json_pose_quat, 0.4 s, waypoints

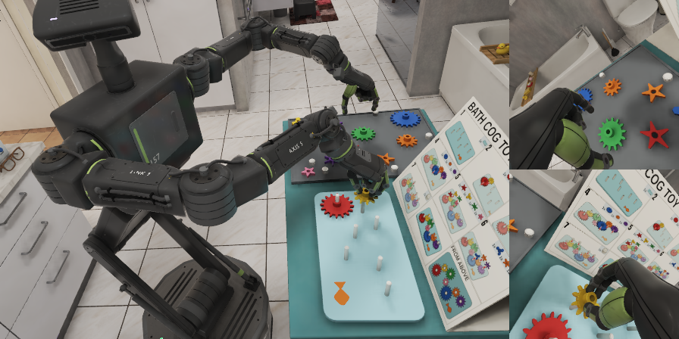R 554 159 97, 1 -1 -100, 95 30 1, 12, tips 15 34 123, 23 61 124, 6 61 124, -10 43 56, -22 42 51. L 449 474 121, 0 0 -100, -87 -49 0, 49, tips 15 -3 124, 15 -90 125, 6 -44 74, -10 -40 66, -21 -39 59. Base. Camera 685 -500 738, -43 64 -64, 88 46 -12
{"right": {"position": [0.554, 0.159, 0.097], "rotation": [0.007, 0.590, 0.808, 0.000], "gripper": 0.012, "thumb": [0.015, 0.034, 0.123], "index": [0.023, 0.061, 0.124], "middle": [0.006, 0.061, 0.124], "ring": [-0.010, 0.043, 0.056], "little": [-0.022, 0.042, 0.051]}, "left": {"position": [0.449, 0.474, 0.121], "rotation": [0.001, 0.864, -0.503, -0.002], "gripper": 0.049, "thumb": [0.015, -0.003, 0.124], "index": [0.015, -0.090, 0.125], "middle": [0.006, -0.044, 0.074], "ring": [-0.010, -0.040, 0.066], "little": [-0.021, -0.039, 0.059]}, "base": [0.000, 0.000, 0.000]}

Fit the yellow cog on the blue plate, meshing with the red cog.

{"right": {"position": [0.551, 0.157, 0.091], "rotation": [0.007, 0.611, 0.792, -0.001], "gripper": 0.000, "thumb": [0.018, 0.056, 0.114], "index": [0.021, 0.046, 0.118], "middle": [0.006, 0.051, 0.119], "ring": [-0.011, 0.042, 0.056], "little": [-0.021, 0.041, 0.052]}, "left": {"rotation": [0.000, 0.864, -0.503, -0.002], "ring": [-0.010, -0.041, 0.065]}}
